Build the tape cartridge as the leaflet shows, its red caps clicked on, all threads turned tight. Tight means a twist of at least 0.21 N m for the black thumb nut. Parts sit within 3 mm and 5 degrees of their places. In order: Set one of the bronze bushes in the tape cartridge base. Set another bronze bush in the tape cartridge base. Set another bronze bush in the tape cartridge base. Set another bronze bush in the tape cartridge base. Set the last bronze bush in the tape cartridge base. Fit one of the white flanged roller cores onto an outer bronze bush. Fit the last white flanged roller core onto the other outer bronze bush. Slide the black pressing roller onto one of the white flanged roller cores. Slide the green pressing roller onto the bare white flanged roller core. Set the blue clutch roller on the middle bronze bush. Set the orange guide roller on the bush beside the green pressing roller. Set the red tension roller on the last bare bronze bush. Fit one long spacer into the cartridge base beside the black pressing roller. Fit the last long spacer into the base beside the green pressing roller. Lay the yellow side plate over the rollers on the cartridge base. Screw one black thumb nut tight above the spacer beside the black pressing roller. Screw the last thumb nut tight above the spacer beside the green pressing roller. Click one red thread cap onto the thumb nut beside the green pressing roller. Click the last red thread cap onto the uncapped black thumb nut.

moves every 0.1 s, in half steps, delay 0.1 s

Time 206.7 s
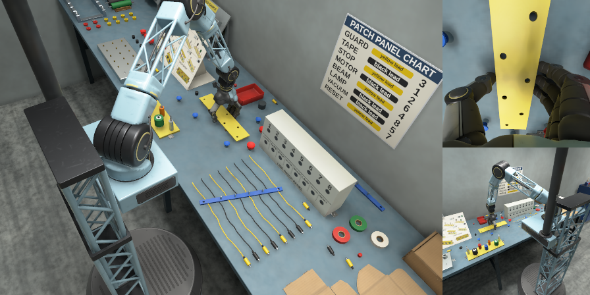C549 R518804563500600500584500554078t500447676i530548678m500548678r470548678e473637522

Rt500506499i500497499m500498499r500498499
R500496500t500512498i500493499m500495499r500495499
R500490500t500516498i500492499m500492499r500492499
R500482500
R500474500t500516498i500490499m500490499r500490499
R500470500
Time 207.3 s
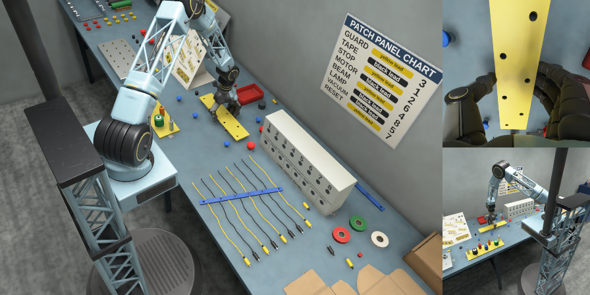C549 R518802563500600500584500554075t500449676i530547678m500548678r470548678e473636522

R500464500
R500470498
R500482498
hold
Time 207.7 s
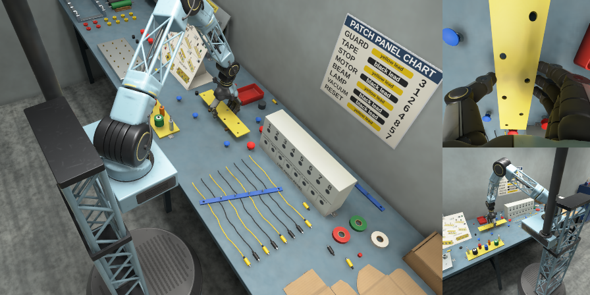C549 R518796563500600500584500554074t500449676i530547678m500547678r470547678e471631520

hold
R500486500
R500470500
R500450500
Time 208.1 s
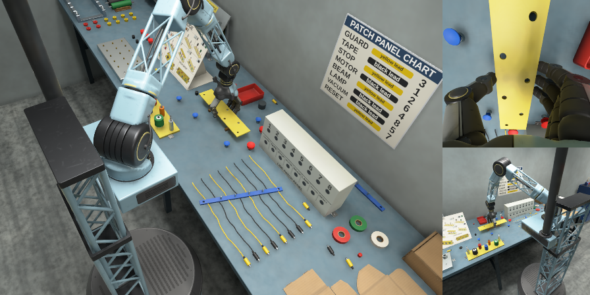C549 R518795564500600500584500554074t500449676i530547678m500547678r470547678e471631519

R498438500500496500500
R482438504500474500500
R460450505498452500500
R446458509498436500500
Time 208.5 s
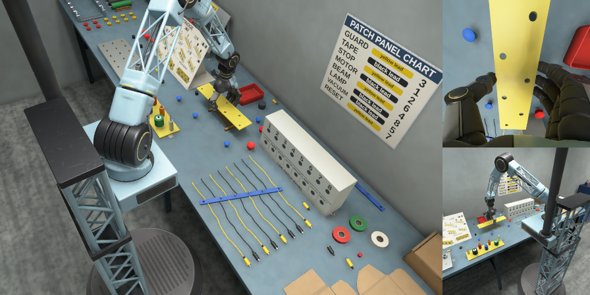C549 R516784564500600500577500563074t500449676i530547678m500547678r470547678e468623515

R442460511500430500500
R444460511500428500500
R444462509500428500500
R442462511500428500500
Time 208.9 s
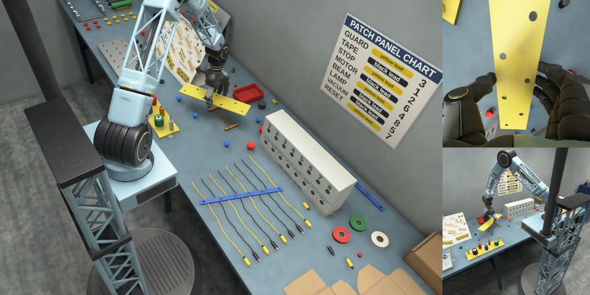C549 R504776566501600500538500593074t500449676i530547678m500547678r470547678e465616509

R442464511498428502500e488474478
R444462511498430502500
R442464511500430500500
R444464511500430500500
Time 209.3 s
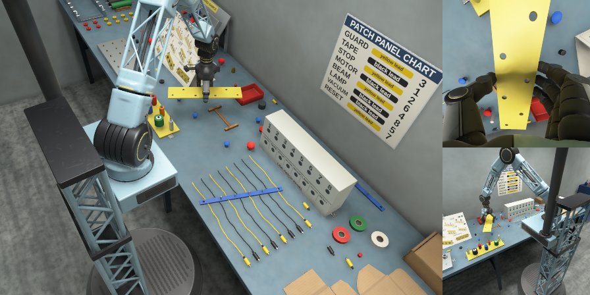C549 R492769569500600500487500599074t500449676i530547678m500547678r470547678e463610505

R444464509500428500500
R444464511500428502500
R442464511500430502500
R442466509500430500500
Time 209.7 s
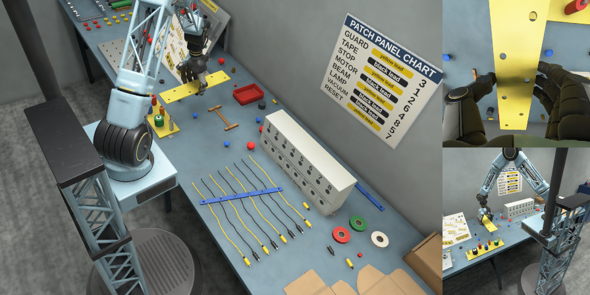C549 R480763571500600500439500579074t500449676i530547678m500547678r470547678e462605500

R444468511500430500500
R444484509498430500500
R444500509500430500500
R442524511500428502500e502516520
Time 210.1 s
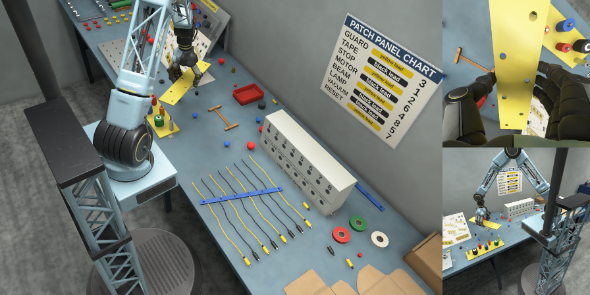C549 R469758573501600500408501539074t500449676i530547678m500547678r470547678e463603497

R442540511500428502500e503528532
R442552511500430500500e507536536
R444552509500430500500e507538536
R446548509502434500500
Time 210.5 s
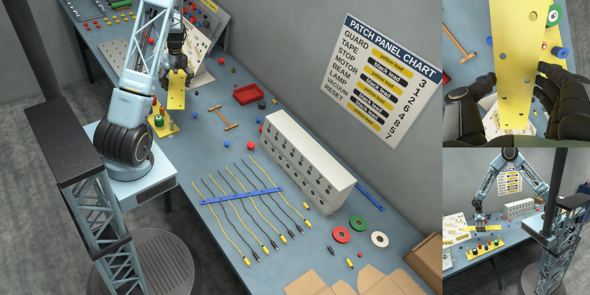C549 R458766576500600500400500495074t500449676i530547678m500547678r470547678e463608503

R450544507502440502500
R460536505500454502500
R474526506500466500500
R486512504502482500500
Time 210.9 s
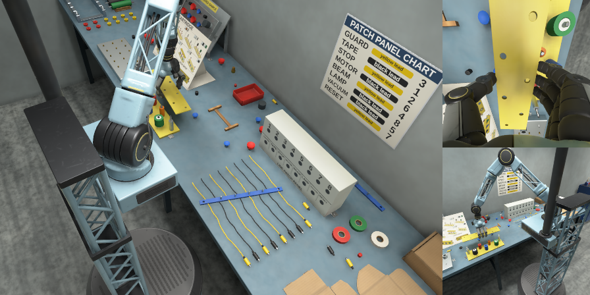C549 R448776578500600499413500451074t500449676i530547678m500547678r470547678e465615509

R494502500502494500500
hold
R502496498
hold
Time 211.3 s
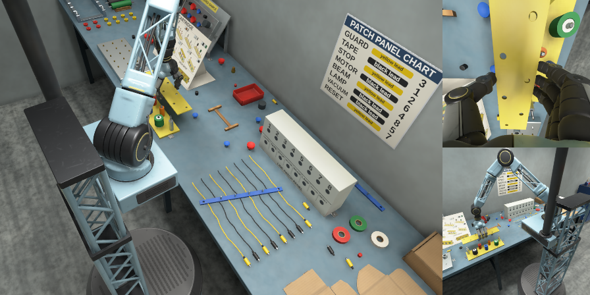C549 R446778578500600500416500447074t500449676i530547678m500547678r470547678e464617511

hold
R486496490
R470496479
R449498467
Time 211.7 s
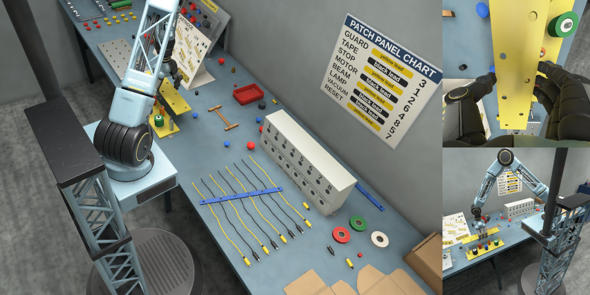C549 R446778578500600500415500447074t500449676i530547678m500547678r470547678e464616511

R437500461498500500500
R435502461
R445504463
R462502473
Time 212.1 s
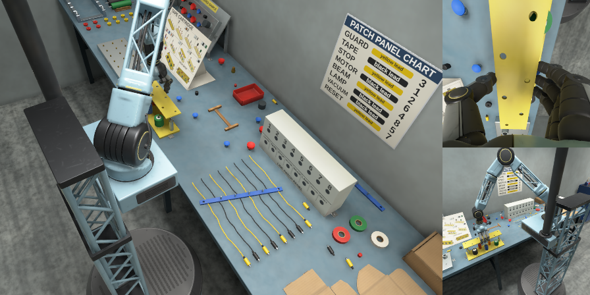C549 R434778571500600499415500447074t500449676i530547678m500547678r470547678e457614510

R478502486
R492504494
R498506498
R500506500
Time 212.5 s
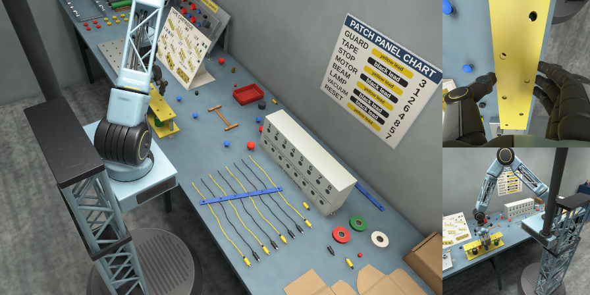C549 R428780567500600499415500447074t500449676i530547678m500547678r470547678e452613511

R500506500
R500508498
R500508498
hold
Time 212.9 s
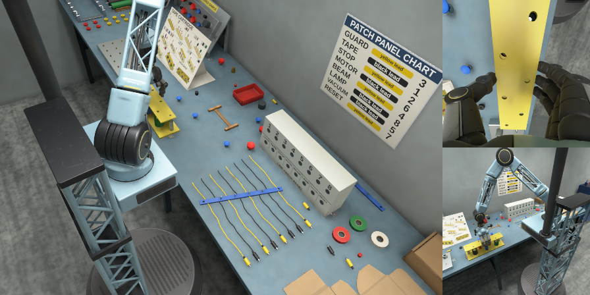C549 R428782567500600499415500447074t500449676i530547678m500547678r470547678e452615512

hold
hold
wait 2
R502504500
R502512500
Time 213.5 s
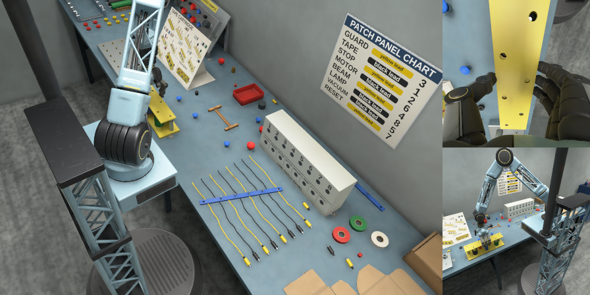C549 R428783567500600499415500447074t500449676i530547678m500547678r470547678e452615512

R500518500
R498518500500500498500
R500514498
R500512498
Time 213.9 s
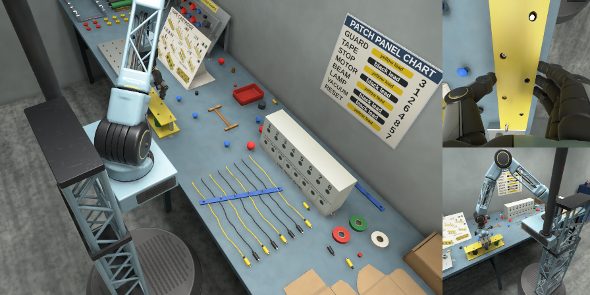C549 R428787567501600499415500447074t500449676i530547678m500547678r470547678e451617515

R502508500
R500508500t500512499i500493499m500493500r500493500
R500506500t500504500i500498500m500498500r500498500
Rt500499500i500501500m500501500r500501500
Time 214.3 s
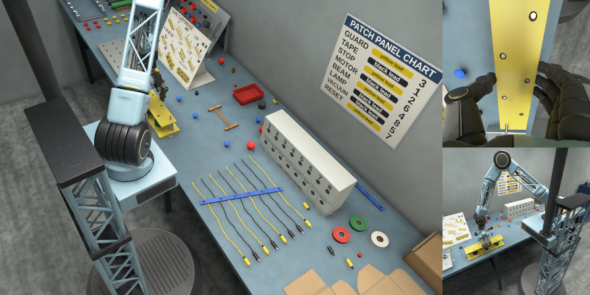C549 R428789567501600499415500447075t500449676i530547678m500547678r470547678e451619516

hold
R500502498t500499500i500501500m500501500r500501500
Rt500499500i500501500m500501500r500501500
Rt500497500i500503500m500503500r500503500
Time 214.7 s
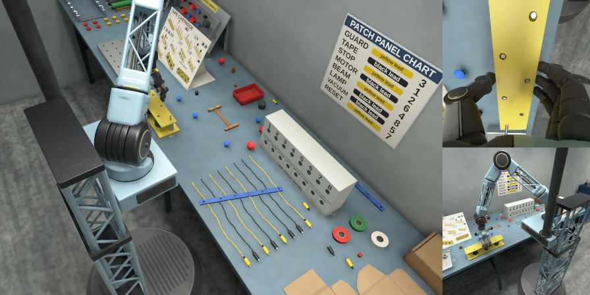C549 R428790567501600499415500447078t500447676i530548678m500549678r470549678e450619516

Rt500493500i500507500m500507500r500507500
Rt500492500i500508500m500508500r500508500
Rt500495500i500507500
hold
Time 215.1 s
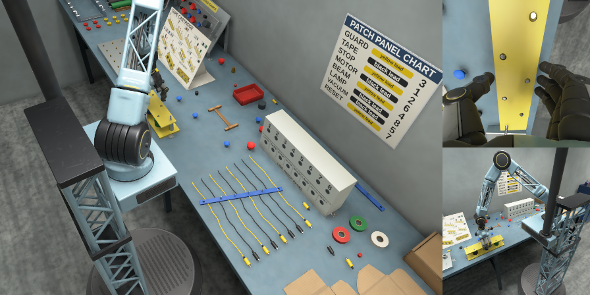C549 R428790567501600499415500447091t500441676i530555678m500555678r470555678e450620516

R500498500
R500490500m500501500
R500476500
R502456500
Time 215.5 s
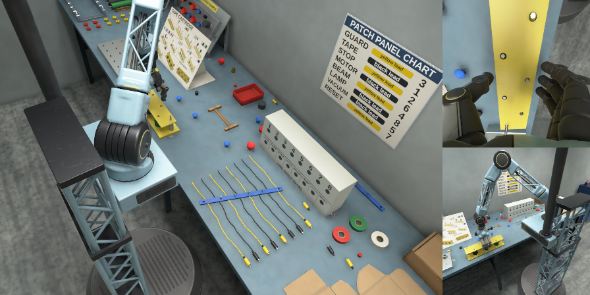C549 R428788567501600499415500447093t500440676i530557678m500557678r470557678e450619516

R502436500
R500428498
R498428498e507456458
R500450500e503470470
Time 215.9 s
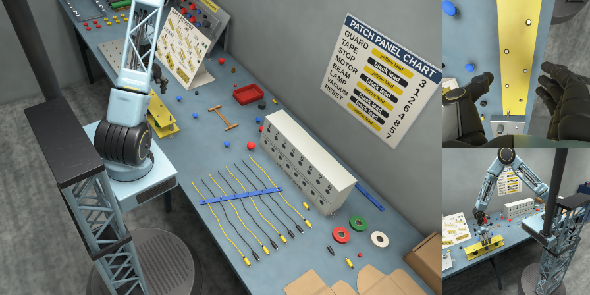C549 R428776567501600500415501447093t500440676i530557678m500557678r470557678e452612509

R500478500
hold
hold
hold
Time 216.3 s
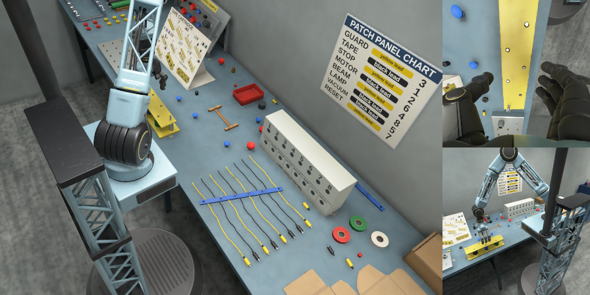C549 R428771567501600499415500447093t500440676i530557678m500557678r470557678e453608505

Rt500497501i500506501m500503501r500507501
Rt500488503i500525499m500512502r500525499
Rt500479503i500543493m500522502r500543493
Rt500470499i500550486m500527500r500550486
Rt500479499i500541482m500522498r500542482
